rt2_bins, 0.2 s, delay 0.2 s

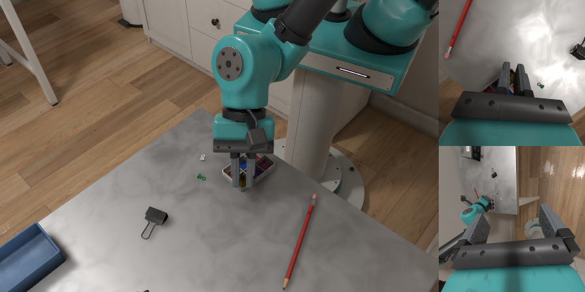R 568 -252 298, 51 33 -79, -7 -90 -43, 94. L 664 84 36, 46 24 -85, 47 -88 0, 11. Camera 1003 273 546, -55 -38 -74, -53 85 -4

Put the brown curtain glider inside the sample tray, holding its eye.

0 128 128 128 128 128 128 0 128 128 134 128 128 128 166
